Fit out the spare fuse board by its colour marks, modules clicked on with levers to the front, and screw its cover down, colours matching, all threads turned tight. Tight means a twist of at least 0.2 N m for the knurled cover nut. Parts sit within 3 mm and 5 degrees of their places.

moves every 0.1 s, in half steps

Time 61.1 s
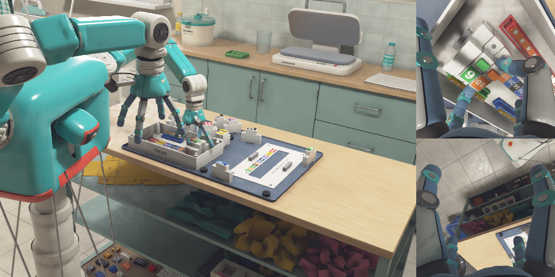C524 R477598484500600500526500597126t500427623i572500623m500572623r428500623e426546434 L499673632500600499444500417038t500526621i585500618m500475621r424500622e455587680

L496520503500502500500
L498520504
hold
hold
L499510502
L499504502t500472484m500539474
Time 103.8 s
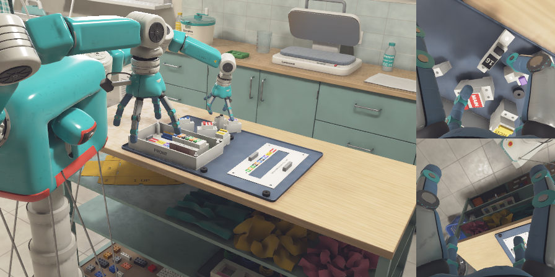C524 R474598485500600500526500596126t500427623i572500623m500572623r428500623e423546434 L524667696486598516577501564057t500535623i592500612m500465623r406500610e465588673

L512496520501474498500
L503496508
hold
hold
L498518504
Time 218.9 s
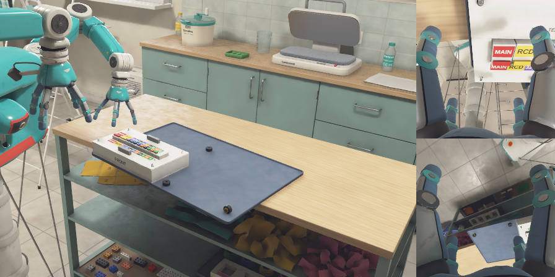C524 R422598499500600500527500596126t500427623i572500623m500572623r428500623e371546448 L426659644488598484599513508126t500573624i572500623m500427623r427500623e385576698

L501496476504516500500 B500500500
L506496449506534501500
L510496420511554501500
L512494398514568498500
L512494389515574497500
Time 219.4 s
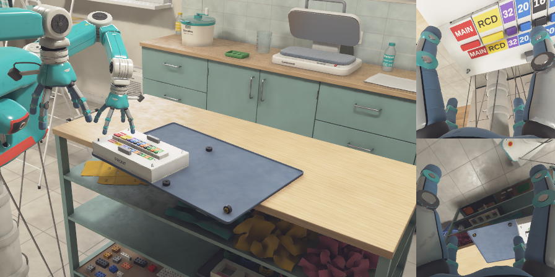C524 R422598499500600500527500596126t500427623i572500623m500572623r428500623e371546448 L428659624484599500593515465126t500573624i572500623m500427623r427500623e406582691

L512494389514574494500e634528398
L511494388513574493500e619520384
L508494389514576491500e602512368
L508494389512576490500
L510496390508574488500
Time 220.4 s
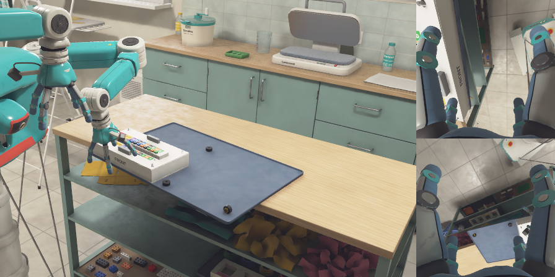C524 R422598499500600500527500596126t500427623i572500623m500572623r428500623e371546448 L435667576516597518507517402126t500573624i572500623m500427623r427500623e445593634

L502568501
L503570504
L503568504e500538496
L502558505
L500546504
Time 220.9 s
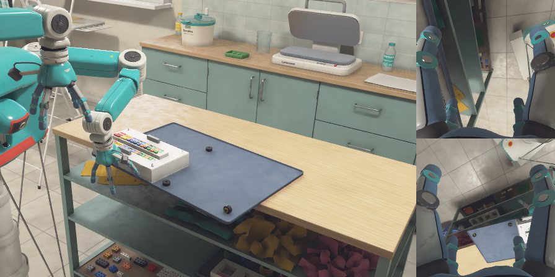C524 R422598499500600500527500596126t500427623i572500623m500572623r428500623e371546448 L435685577515597518507517402126t500573624i572500623m500427623r427500623e445604632

L499538502
L498530499
L498516499
hold
hold
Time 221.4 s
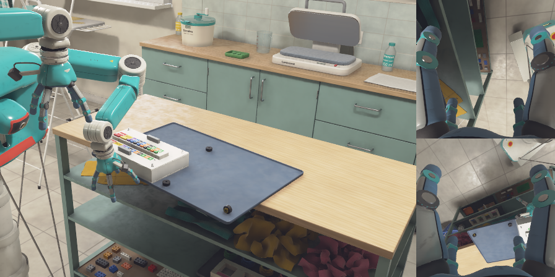C524 R422598499500600500527500596126t500427623i572500623m500572623r428500623e371546448 L435691577515597518508517402126t500573624i572500623m500427623r427500623e445609631

hold
hold
hold
hold
L500496500
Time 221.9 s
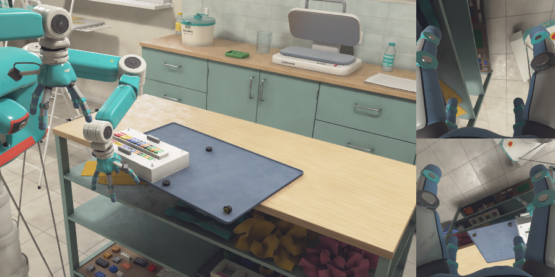C524 R422598499500600500527500596126t500427623i572500623m500572623r428500623e371546448 L435691577516597518508517402126t500573624i572500623m500427623r427500623e445609631

hold
hold
hold
L504500509
L507502517
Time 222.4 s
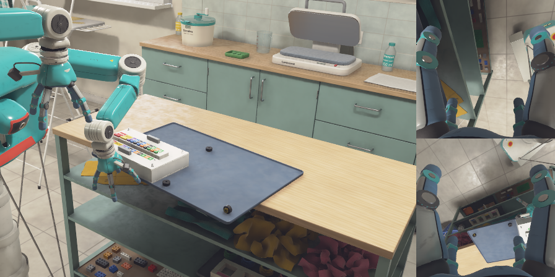C524 R422598499500600500527500596126t500427623i572500623m500572623r428500623e371546448 L436691578516597518508517402126t500573624i572500623m500427623r427500623e445609632

L507502517
L509502514
L506500510
L506498510
L511498513i501500500
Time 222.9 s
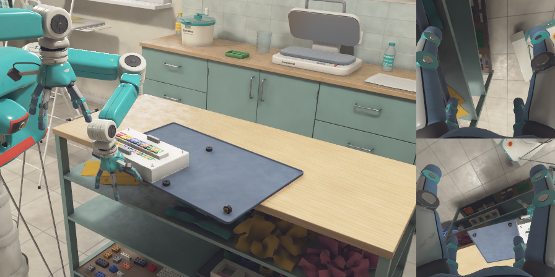C524 R422598499500600500527500596126t500427623i572500623m500572623r428500623e371546448 L437691580515597517507516402126t500573624i572500623m500428623r427500623e444609635

L519498516
L526500520501498498500
L535502525502496496500i503500499
L541502530502496496500m500496499
L544504536i507500497m500494498
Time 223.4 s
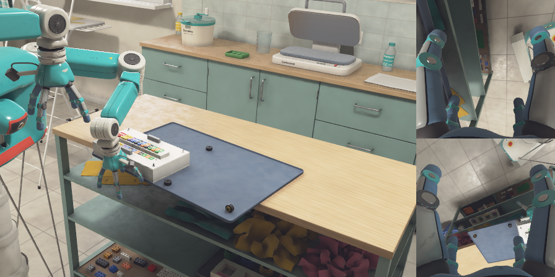C524 R421598498500600500527500596126t500427623i572500623m500572623r428500623e371546448 L440690581515597517509516402126t500572624i567500625m500433625r427500623e444608637

L546504537503496499500i509500496m500492497
L547506536501498498500i510500496m500489496
L546506537i510500496m500487496
L544506536500500496500i511500496m500486495
L538508531i511500495m500483493
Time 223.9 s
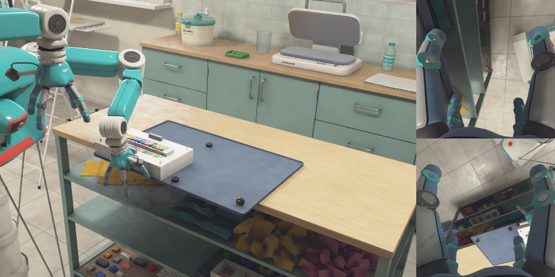C524 R421598498500600500527500596126t500427623i572500623m500572623r428500623e371546448 L445690584513597518514517402122t500572624i568500625m500437627r427500623e444607640

Li512500495m500481491
Li513500494m500479490
Li514500494m500477490
L529508526i515500493m500476489
L536508530i516500493m500475488
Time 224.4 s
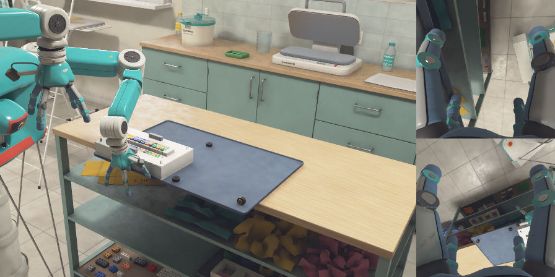C524 R421598498500600500527500596126t500427623i572500623m500572623r428500623e371546448 L445690584513597518514516402123t500572624i568500625m500436626r427500623e444607640

L542508536i516500492m500473487
L551508540i517500492m500472486
L551506540i517500492m500470485
L550506542i515500492m500470484
L550506542i513500493m500469483
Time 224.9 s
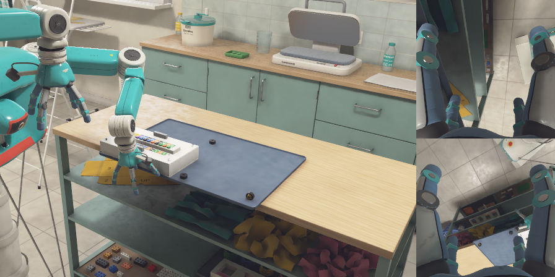C524 R421598498500600500527500596126t500427623i572500623m500572623r428500623e371546448 L451690588513597518515516402125t500572624i577500622m500434625r427500623e443606643

L549504541i510500494m500469482
L549504541502506496500m500468481
L550504542i506500497m500468481
L549502544i504500498m500468481
L548502543i502500499
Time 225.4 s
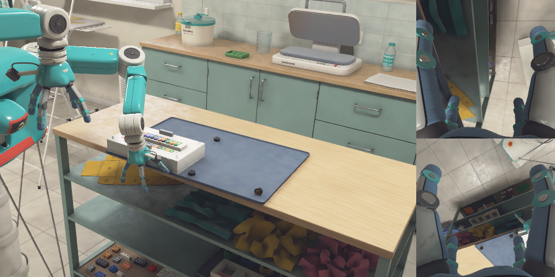C524 R422598498500600500527500596126t500427623i572500623m500572623r428500623e371546448 L457691592513597518516516403126t500573623i580500620m500432624r427500623e442605647

L547502540i500500499
L548502538i493500503
L549500541502510496500i492500504
L545500539m500469481
L542500536i496500502
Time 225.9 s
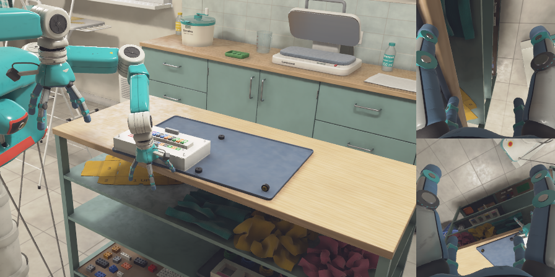C524 R422598498500600500527500596126t500427623i572500623m500572623r428500623e371546448 L464691596513598518518516403126t500573624i575500622m500430624r427500623e442605649

L537500533
L537500533
L537500533m500470480
L539498534
L539498534
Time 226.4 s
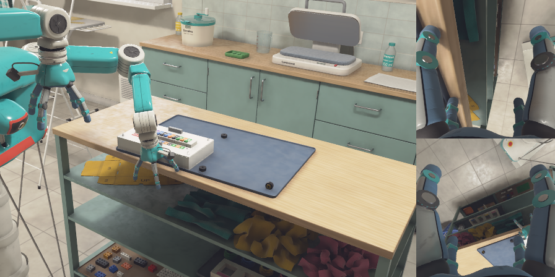C524 R422598498500600500527500596126t500427623i572500623m500572623r428500623e371546448 L468691599513598518519515403126t500572624i573500623m500428624r427500623e441605650

L537498533504512497500m500471480
L534498531m500471480
L534498531
L532498530
hold
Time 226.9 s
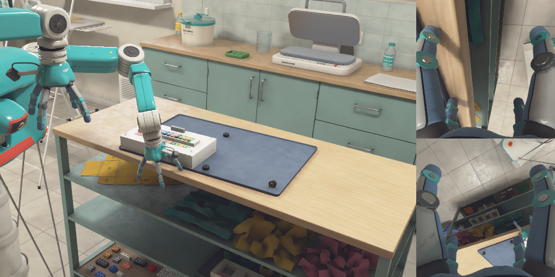C524 R422598498500600500527500596126t500427623i572500623m500572623r428500623e371546448 L470691600513598518519515403126t500572624i573500623m500427624r427500623e441605651

Lm500471479
hold
L520496522
L515492510e501490498
L508486497e503486495
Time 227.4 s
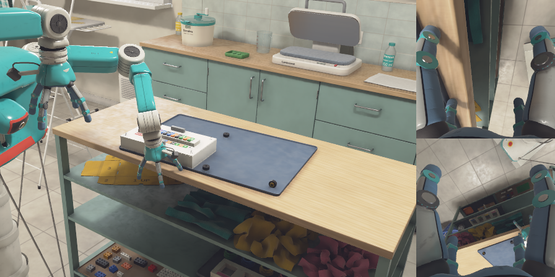C524 R422598499500600500527500596126t500427623i572500623m500572623r428500623e371546448 L470691600513598518519515403126t500572624i573500623m500426621r427500623e441604651

L503470490e503480495
L496456491t500496500i495500500m500493496r504500500e502474496
L495432493t500488500i487500500m500522507r512500500
L495410497i488500500m500528510r512500500
L496402500t500491499i489500500m500525507r511500500
